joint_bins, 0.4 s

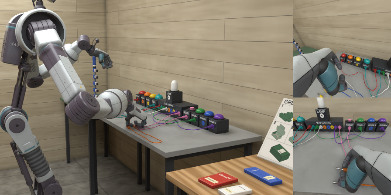R joints 23 50 -40 118 28 -55 76, 541 -155 2, -3 50 -87, 96 -22 -16, 4, tips 24 41 133, 27 76 135, 8 54 92. L joints 22 49 1 135 33 -91 79, 586 343 303, 31 -35 -89, -76 -64 -1, 10, tips 25 -37 133, 26 -80 135, 9 -55 93. Torso joints 539. Base. Camera -354 -2067 553, 45 88 -17, 89 -46 -1

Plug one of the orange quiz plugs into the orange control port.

123 139 133 127 136 138 125 11 128 128 128 128 128 128 128 128 128 128 128 128 128 128 128 128 21 128 128 128 128 128 128 128 128 128 128 128 128 128
